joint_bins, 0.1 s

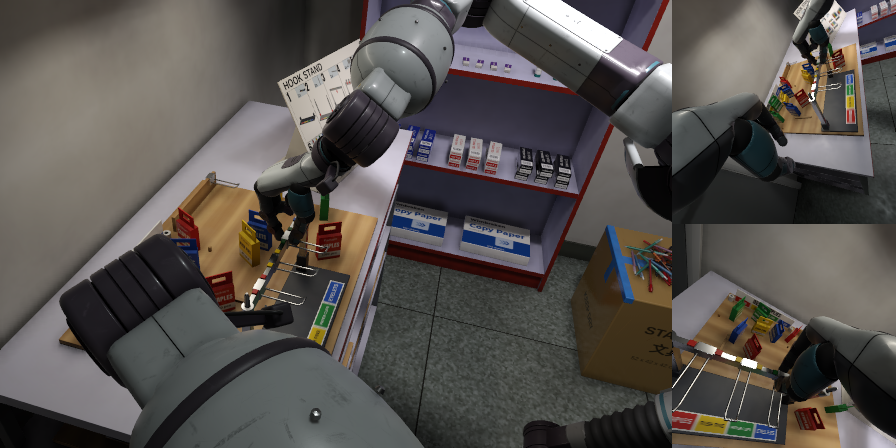R joints 139 28 -111 114 67 -80 100, 704 -10 196, -4 -5 -100, 98 -20 -3, 0, tips 22 44 153, 24 70 155, 9 56 79. L joints 134 69 -100 103 111 -59 -26, 709 332 253, 0 0 -100, -57 82 0, 11, tips 21 -36 153, 23 -81 155, 9 -54 93. Torso joints 421. Base. Camera 482 660 756, 16 -78 -60, -96 -26 8

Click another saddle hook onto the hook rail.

129 128 129 128 129 127 127 0 128 128 128 128 128 128 128 128 128 128 128 128 128 128 128 128 25 128 128 128 128 128 128 128 128 128 128 128 128 128
